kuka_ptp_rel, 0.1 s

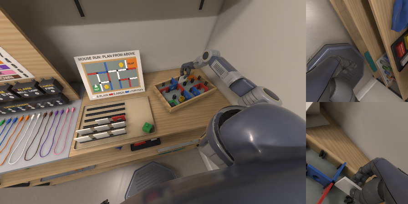R joints 73 77 -79 65 86 -58 -18, 559 -499 980, 1 3 -100, 100 9 1, 3, tips 15 37 125, 23 55 125, 6 55 125, -10 41 64, -22 39 57. L joints 2 -24 61 66 53 -98 -1, 98 250 686, 6 -99 -14, -40 -15 90, 96, tips 15 12 123, 21 -106 124, 4 -106 125, -13 -107 122, -28 -104 102. Torso joints 612. Base. Head -25 52. Camera 99 -33 1466, 55 -26 -79, -42 -91 0

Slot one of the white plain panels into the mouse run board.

R: PTP_REL {A1 -0.02, A2 -0.24, A3 0.18, A4 -0.39, A5 0.39, A6 -0.07, A7 -0.40}
R: GRIP(0.0)
